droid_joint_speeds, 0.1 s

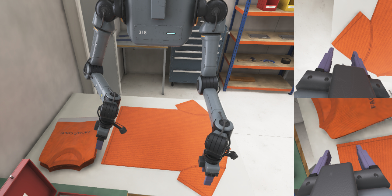R joints 4 23 -39 100 32 -101 94, 392 -241 141, 1 -31 -95, -100 -4 0, 74. L joints 13 2 6 76 -31 -89 -63, 496 263 108, 0 0 -100, -100 -3 0, 52. Torso joints 616. Base. Camera 1007 78 869, -80 -12 -58, -14 99 0

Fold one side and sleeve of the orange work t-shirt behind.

[-0.25, -0.42, 0.54, -0.29, -0.04, 0.44, -0.44, 0.26, 0.05, 0.09, -0.10, -0.28, 0.06, 0.28, 0.01, 0.47, 0.000, 0.000, 0.000, 0.00]
